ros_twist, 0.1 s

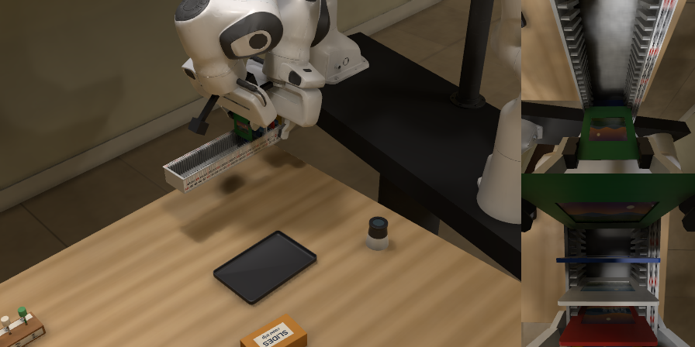R 440 27 892, 33 8 -94, 22 -97 0, 57. L 516 45 948, -33 -8 -94, 22 -97 0, 50. Camera 1079 1111 1675, -40 -71 -58, -86 51 -4

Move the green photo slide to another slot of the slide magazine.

right_twist: {linear: {x: 0.000, y: 0.000, z: 0.000}, angular: {x: 0.00, y: 0.00, z: 0.00}}
right_gripper: {position: 0.047}
left_twist: {linear: {x: 0.000, y: 0.000, z: -0.051}, angular: {x: 0.00, y: 0.00, z: 0.00}}
left_gripper: {position: 0.045}
